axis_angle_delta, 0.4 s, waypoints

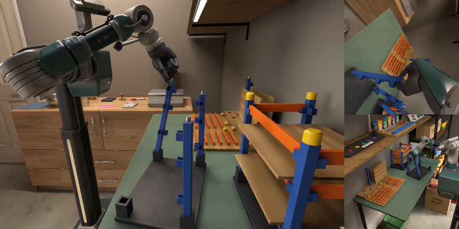R 472 -285 299, 42 -24 -87, 17 97 -19, 4, tips 15 33 124, 16 59 125, 7 45 63, -10 42 56, -22 41 51. Base. Camera 526 -945 400, -7 95 -31, 100 7 -2

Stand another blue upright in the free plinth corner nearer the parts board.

position: -1.7 -1.2 0.3; rotation: 0.53 -0.85 0.06 5.4; gripper: 0.0; thumb: 0.5 3.4 -1.6; index: 0.7 -3.3 -1.8; middle: 0.0 -0.1 0.1; ring: 0.0 0.0 0.0; little: 0.0 0.0 0.0
base: 0.0 0.0 0.0
